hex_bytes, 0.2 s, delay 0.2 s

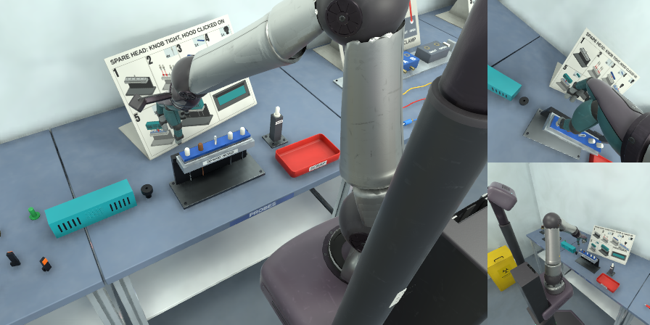R -161 595 691, -1 100 0, -51 0 86, 43, tips 15 18 124, 24 76 126, 6 76 125, -10 40 66, -21 39 60. Base. Camera 1657, 1 71 70, 100 -1 0

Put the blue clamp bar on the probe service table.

6987B08888008008008C2800800800800800800800800800800800800800800800800800800
